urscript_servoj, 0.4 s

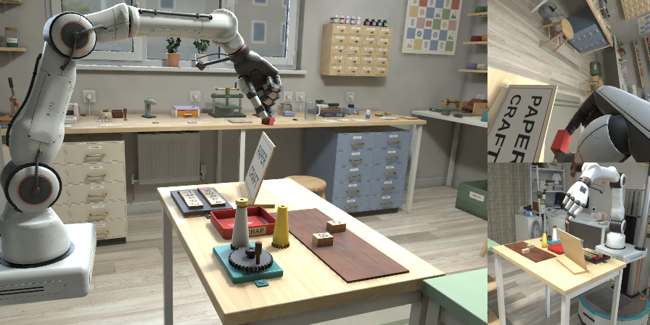R joints -19 11 78 -22 60 -59, 699 170 265, 31 -43 -85, 62 77 -16, 19, tips 21 39 176, 21 95 177, 10 64 89, -14 61 79, -31 59 72. Torso joints 346. Camera 283 -1052 435, 26 93 -24, 96 -26 3
servoj([-0.3256, 0.1967, 1.3614, -0.3917, 1.0538, -1.0256])
rq_move(219)
set_thumb([0.021, 0.039, 0.176])
set_index([0.021, 0.095, 0.177])
set_middle([0.010, 0.064, 0.089])
set_ring([-0.014, 0.061, 0.079])
set_little([-0.031, 0.059, 0.072])
set_torso([0.346])

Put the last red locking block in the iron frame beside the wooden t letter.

servoj([-0.5231, 0.0567, 1.6060, -0.8089, 1.0911, -0.4164])
rq_move(248)
set_thumb([0.024, 0.065, 0.169])
set_index([0.025, 0.070, 0.170])
set_ring([-0.015, 0.061, 0.079])
set_little([-0.030, 0.059, 0.073])
